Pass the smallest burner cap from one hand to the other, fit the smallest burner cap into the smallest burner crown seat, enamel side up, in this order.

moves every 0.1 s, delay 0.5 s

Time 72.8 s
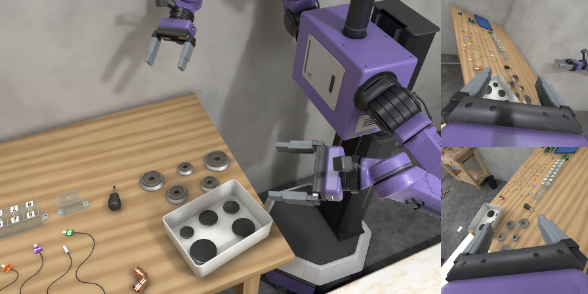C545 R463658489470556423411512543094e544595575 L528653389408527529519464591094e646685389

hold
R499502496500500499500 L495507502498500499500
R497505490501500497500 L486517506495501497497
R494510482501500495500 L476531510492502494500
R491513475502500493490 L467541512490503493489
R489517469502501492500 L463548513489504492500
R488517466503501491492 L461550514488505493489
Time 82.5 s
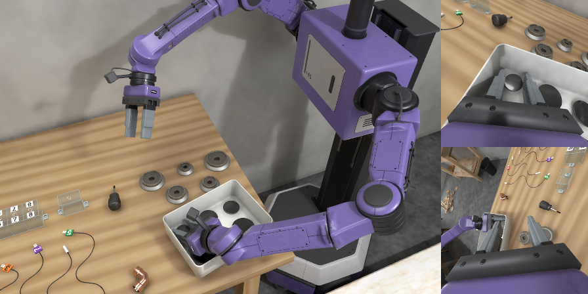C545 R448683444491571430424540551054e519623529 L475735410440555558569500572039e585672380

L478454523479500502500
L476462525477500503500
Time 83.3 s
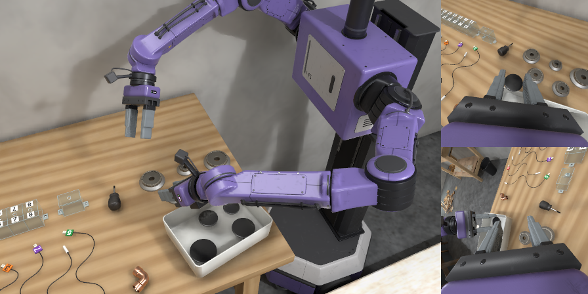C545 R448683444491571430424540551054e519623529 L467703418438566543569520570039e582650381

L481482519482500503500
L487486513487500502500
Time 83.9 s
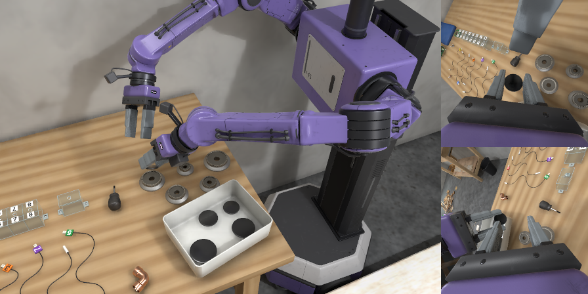C545 R448683444491571430424540551054e519623529 L455691430433573514566550556039e569629398

hold
R505502492
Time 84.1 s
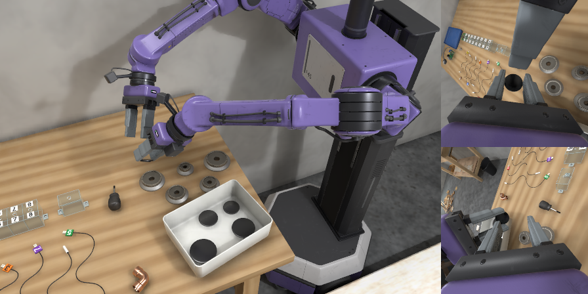C545 R448683444491571430424540551054e519623529 L452688433432573507565556551039e566625403

R509505483
R514507475
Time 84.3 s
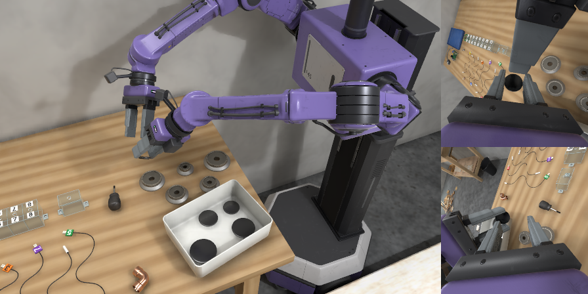C545 R448683444491571430424540551054e519623529 L451687434432573505565557550039e565624405

R514509472
R511510475
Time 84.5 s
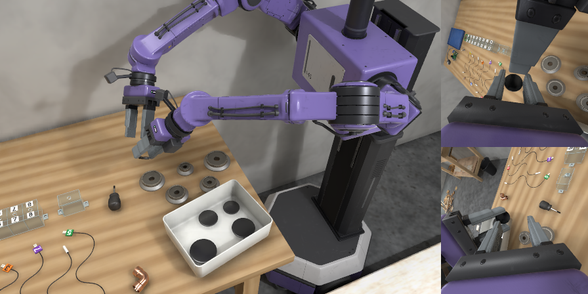C545 R448683443491571430424540551054e519623529 L451687433432573505565557550039e565624405

R506511479
R502510486
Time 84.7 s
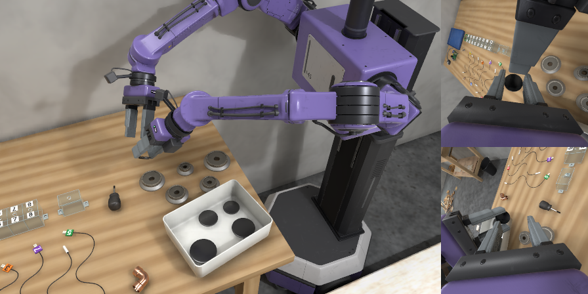C545 R448683443491571430424540551054e519623529 L451687434432573505565557550039e565624405

R501508490
R500505495
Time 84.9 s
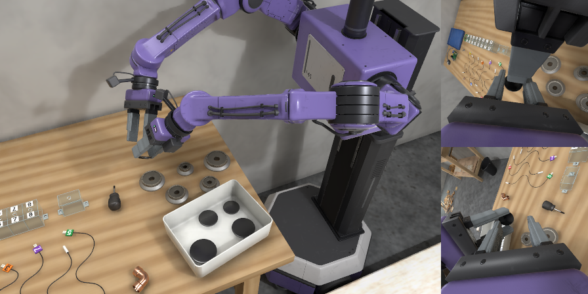C545 R450684439491571430424541551054e520624527 L451687434432573505565557550039e565624405

R500502497
hold
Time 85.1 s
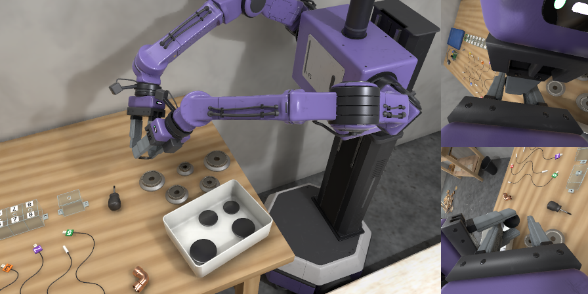C545 R452685434491571431424540551054e520626524 L451687433432573505565557550039e565624405

R500500500500500500478
hold
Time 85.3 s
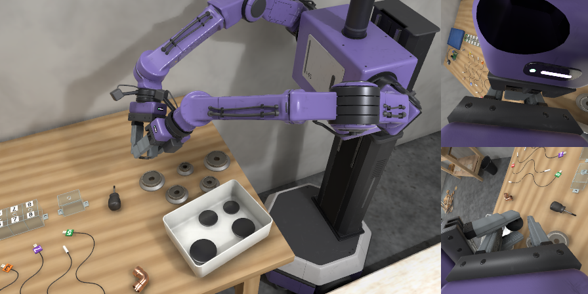C545 R453687432491571431424540551054e520628522 L451687434432573505565557550039e565624405

hold
hold
